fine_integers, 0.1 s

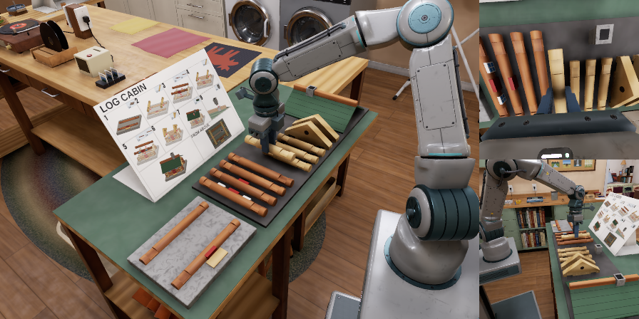R 493 -163 92, -2 -7 -100, -25 -97 7, 23. Camera 224 605 721, 33 -69 -64, -92 -38 -6
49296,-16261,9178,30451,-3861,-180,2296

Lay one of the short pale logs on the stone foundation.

49823,-14579,9182,30510,-3339,-162,0
